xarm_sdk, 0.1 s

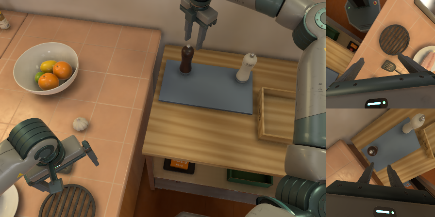R 680 -386 283, 1 -1 -100, -100 -10 -1, 50. L 482 200 258, 0 0 -100, 0 100 0, 128. Base. Camera 183 100 988, 40 -28 -87, -56 -83 1
right.set_servo_cartesian([680.5, -386.0, 283.0, -179.5, -0.3, -84.5])
right.set_gripper_position(331)
left.set_servo_cartesian([482.0, 200.1, 257.6, 180.0, -0.1, 180.0])
left.set_gripper_position(850)
base.move(0.0, 0.0, 0.0)

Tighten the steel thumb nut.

right.set_servo_cartesian([678.1, -384.6, 283.8, -179.7, -0.2, -84.5])
left.set_servo_cartesian([481.9, 200.2, 257.5, 180.0, -0.1, 180.0])
base.move(0.1, 0.0, 0.0)
